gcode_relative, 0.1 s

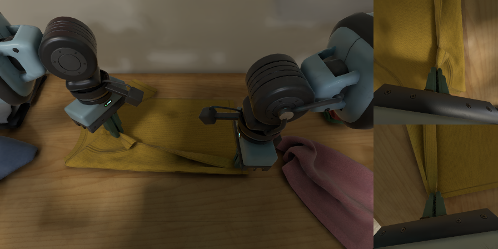R 401 -120 33, 0 -1 -100, 100 -3 0, 4. L 473 170 50, 0 -1 -100, -88 48 -1, 3. Base. Head 0 52. Camera 221 0 397, 62 0 -79, 0 -100 0

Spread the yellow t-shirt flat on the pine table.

T1 G91 G1 X-3.2 Y0.0 Z1.7 A0.0 B0.0 C0.0 S0.5
T2 G91 G1 X-8.6 Y0.7 Z7.4 A0.0 B-0.1 C1.6 S1.4
